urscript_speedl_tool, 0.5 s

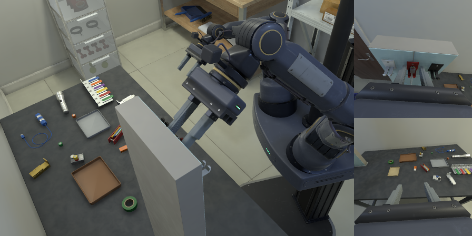R -47 928 1195, -68 54 -50, -59 0 81, 58. L -36 458 399, -68 56 -47, -56 1 83, 34. Base. Camera 1963, -6 72 70, 100 9 0

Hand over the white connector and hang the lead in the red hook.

speedl(in_tool([0.000, 0.000, 0.000, 0.00, 0.00, 0.00]), a=5) # right
rq_move(120) # right
speedl(in_tool([-0.001, 0.000, -0.030, 0.00, 0.00, 0.00]), a=5) # left
rq_move(176) # left
set_base([0.000, 0.000, 0.000])
